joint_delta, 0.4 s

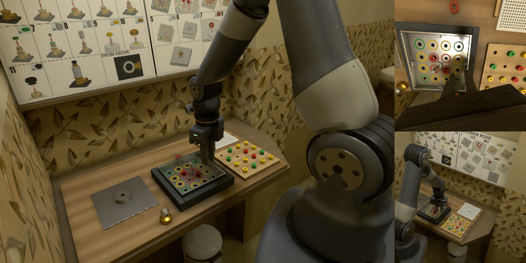R joints 22 35 108 0 37 -16, 397 -137 80, 0 0 -100, -10 -99 0, 21. Torso joints 520. Base. Camera 109 390 492, 46 -75 -47, -87 -50 -5

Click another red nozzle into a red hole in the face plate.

R652514474500512467500 B500500500
